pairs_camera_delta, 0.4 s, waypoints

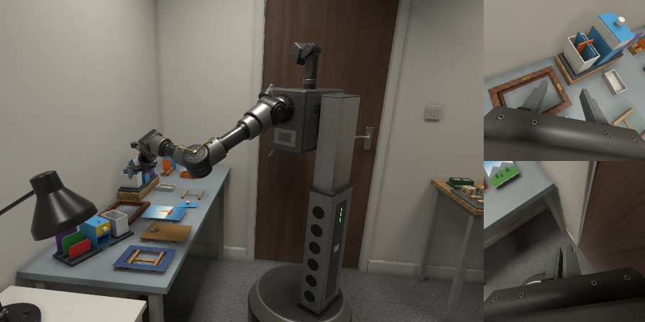R 188 -42 2024, -53 70 49, 48 -23 85, 8. L -492 63 1447, -50 55 67, 70 -19 69, 61. Base. Camera 1397, 3 -96 -28

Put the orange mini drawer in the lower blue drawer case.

R: position x=+0 y=+0 z=+1 grip=+1 | L: position x=+49 y=-24 z=+87 rotation rx=+1.0 ry=-6.6 rz=-0.7 grip=-10 | base forward=+0 left=+0 turn_left=+0.0
